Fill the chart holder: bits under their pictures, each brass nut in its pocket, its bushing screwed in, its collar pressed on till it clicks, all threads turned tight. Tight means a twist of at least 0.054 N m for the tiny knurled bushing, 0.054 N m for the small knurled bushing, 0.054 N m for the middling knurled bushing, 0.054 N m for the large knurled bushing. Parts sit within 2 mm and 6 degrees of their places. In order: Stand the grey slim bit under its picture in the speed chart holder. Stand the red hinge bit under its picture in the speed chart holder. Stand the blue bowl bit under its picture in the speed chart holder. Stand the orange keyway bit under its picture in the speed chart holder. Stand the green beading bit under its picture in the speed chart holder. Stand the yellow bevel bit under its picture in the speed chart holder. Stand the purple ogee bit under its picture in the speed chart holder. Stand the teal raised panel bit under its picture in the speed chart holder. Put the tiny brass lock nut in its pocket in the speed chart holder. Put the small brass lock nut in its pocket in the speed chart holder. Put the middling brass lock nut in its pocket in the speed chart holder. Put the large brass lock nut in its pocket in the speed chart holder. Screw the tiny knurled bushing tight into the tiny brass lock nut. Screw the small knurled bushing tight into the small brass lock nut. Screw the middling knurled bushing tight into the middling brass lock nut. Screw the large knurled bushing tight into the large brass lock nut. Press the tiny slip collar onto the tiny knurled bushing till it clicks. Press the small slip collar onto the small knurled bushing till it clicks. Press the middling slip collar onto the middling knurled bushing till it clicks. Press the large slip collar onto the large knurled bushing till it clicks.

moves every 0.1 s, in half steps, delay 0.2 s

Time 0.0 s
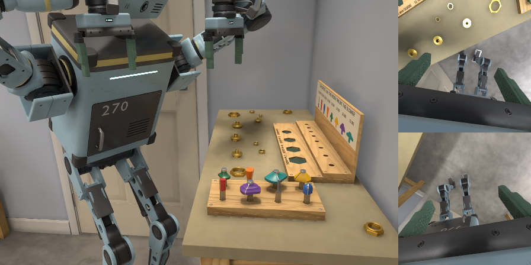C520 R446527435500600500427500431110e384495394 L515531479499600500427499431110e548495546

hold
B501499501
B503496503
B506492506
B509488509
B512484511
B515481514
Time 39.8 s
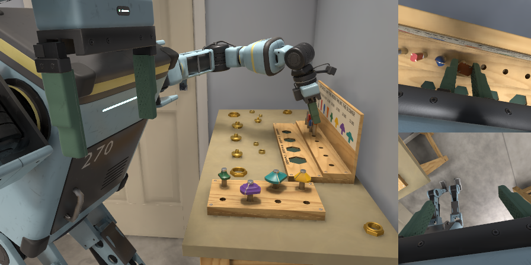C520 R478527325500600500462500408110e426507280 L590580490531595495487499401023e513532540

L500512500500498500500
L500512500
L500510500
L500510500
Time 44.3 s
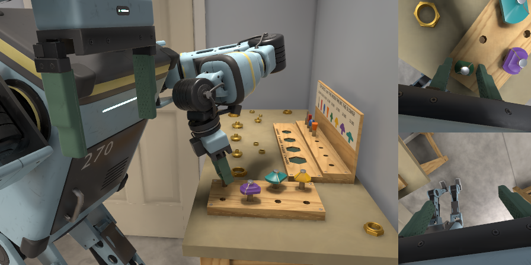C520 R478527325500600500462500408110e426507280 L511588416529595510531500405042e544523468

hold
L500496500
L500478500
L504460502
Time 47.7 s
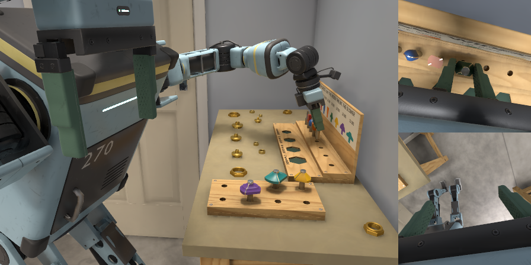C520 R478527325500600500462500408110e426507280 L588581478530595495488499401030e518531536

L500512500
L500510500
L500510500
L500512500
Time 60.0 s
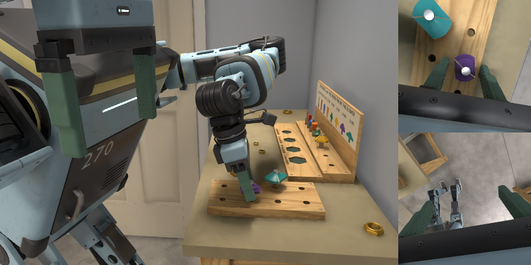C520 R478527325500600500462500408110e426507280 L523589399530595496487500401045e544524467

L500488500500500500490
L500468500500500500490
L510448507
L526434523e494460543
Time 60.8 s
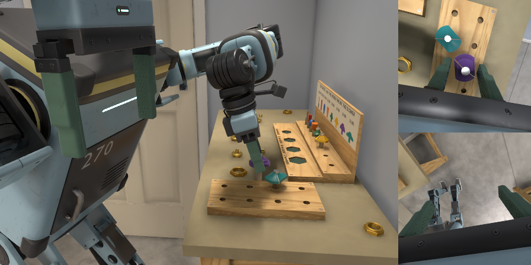C520 R478527325500600500462500408110e426507280 L530574405530595496487499401045e543517476

L577484566
L577492566
L578498567e478510572
L578500567
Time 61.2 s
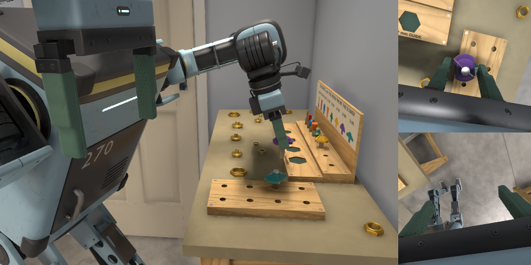C520 R478527325500600500462500408110e426507280 L546568418530595495487499401045e541517495

L576500568
L576502568
L575510567
L574520565
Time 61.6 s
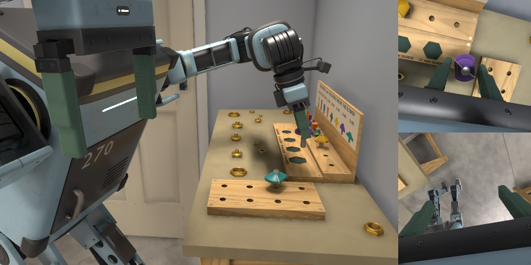C520 R478527325500600500462500408110e426507280 L563568433530595495487499401045e536520510

L570534560
L565544557e489520523
L551546544e492512516
L529540526
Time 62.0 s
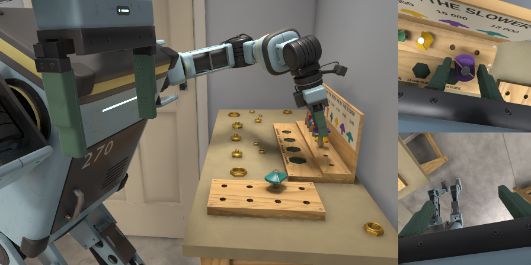C520 R478527325500600500462500408110e426507280 L577572444530595495487499401045e532526518

L510528510
hold
hold
hold
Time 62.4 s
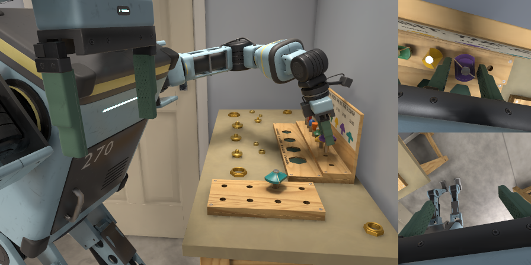C520 R478527325500600500462500408110e426507280 L584581451530595495487499401045e531528521

hold
L500500500
L500504500
L500508500
L500512500
L500512500
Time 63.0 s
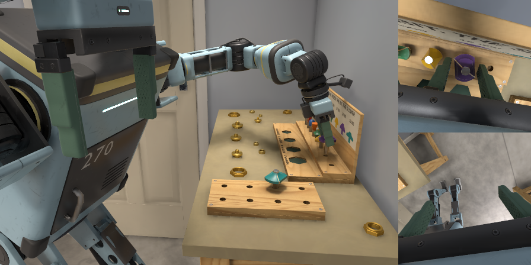C520 R478527325500600500462500408110e426507280 L584582451530595495487499401045e531529521

L500510500
L500510500
L500512500
L500510500
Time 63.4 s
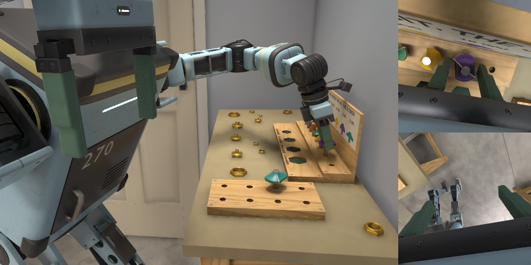C520 R478527325500600500462500408110e426507280 L584585451530595495487499401045e531530521

L500510500
L500510500
hold
L500500500500500500510
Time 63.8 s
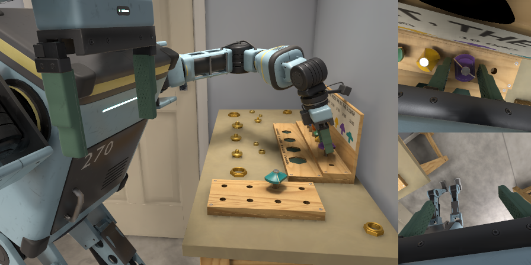C520 R478527325500600500462500408110e426507280 L584587451530595495487499401045e531531521

L500500500500500500504
hold
hold
hold
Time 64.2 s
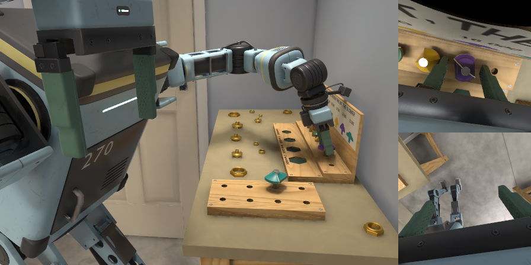C520 R478527325500600500462500408110e426507280 L584587451530595495487499401049e531531521

hold
hold
L493476500
L482454498
L458452479
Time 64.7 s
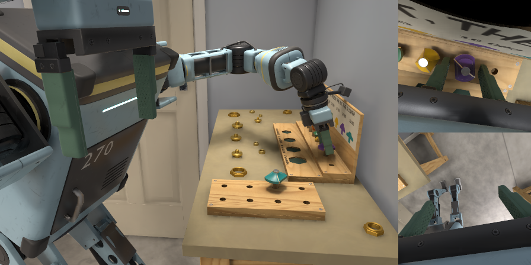C520 R478527325500600500462500408110e426507280 L584587451530595495487499401049e531531521

L436466452
L423482434e517482473
L419494428500500500515e522482459
L416500425e528486450
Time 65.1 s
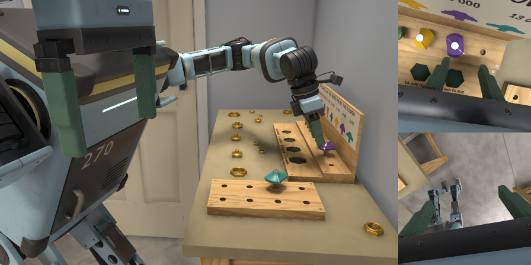C520 R478527325500600500462500408110e426507280 L574578444530595495487499401049e531528520

L415504423e530488439
L415502423e530486429
L415502423e530488422
L416504425e529490413
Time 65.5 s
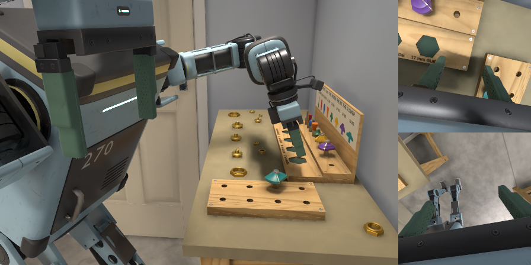C520 R478527325500600500462500408110e426507280 L556578429531595495487499401064e537525510

L424510429e523492412
L456526453
L487544475
L507546493
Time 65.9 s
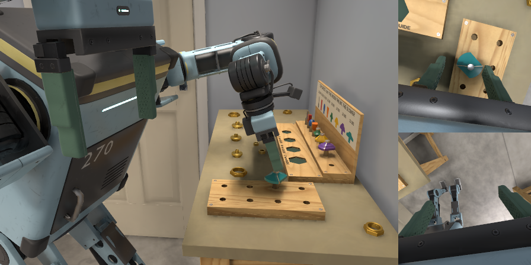C520 R478527325500600500462500408110e426507280 L539580413530595496487500401064e543522492

L510538497
L509522499
hold
hold
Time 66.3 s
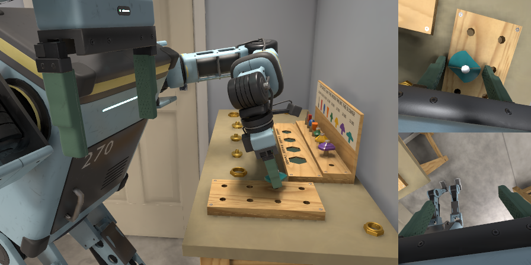C520 R478527325500600500462500408110e426507280 L540589411530595496487499401064e544527487

hold
L500498500500500500460
L500500500500500500460
L500500500500500500460
L500500500500500500490
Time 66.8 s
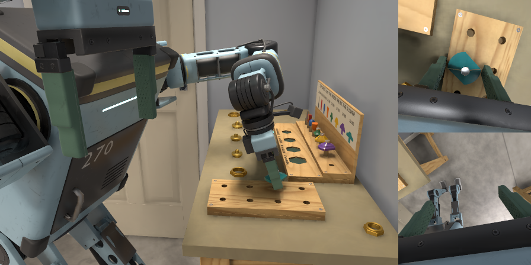C520 R478527325500600500462500408110e426507280 L540589411530595495487499401054e544528487

L500488500500500500490
L500464500500500500490
L517452510
L548458529
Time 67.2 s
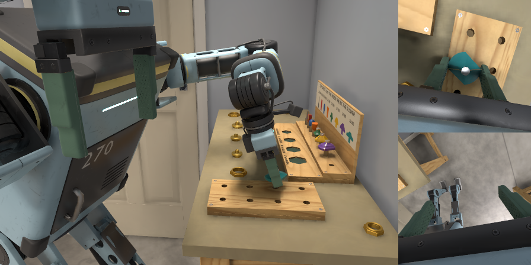C520 R478527325500600500462500408110e426507280 L540587412530595496487499401052e544527487

L577472546e484486560
L593484554
L597492556
L597498556
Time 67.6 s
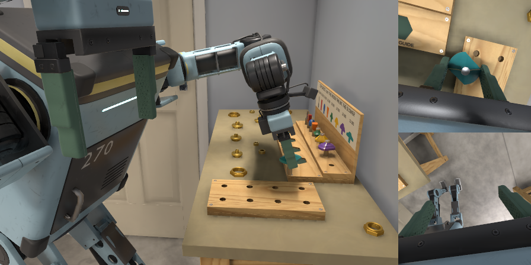C520 R478527325500600500462500408110e426507280 L549580417530595495487499401052e542524496

L595498557
L594498556
L577504546e493506517
L550516528e495502511
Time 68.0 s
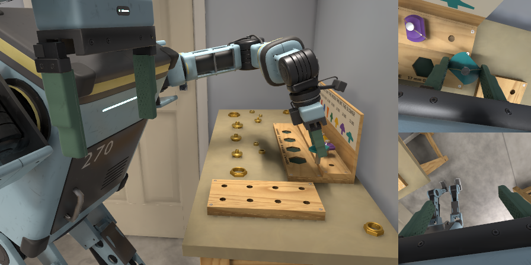C520 R478527325500600500462500408110e426507280 L570579429530595495487499401052e538526506

L525518514
hold
hold
hold
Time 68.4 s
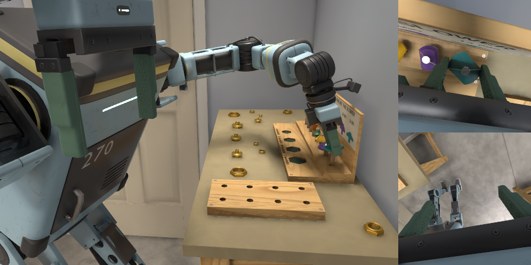C520 R478527325500600500462500408110e426507280 L583582436530595495487499401052e537527509

hold
hold
L499498498
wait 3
L500502500
L500506500
L500510500
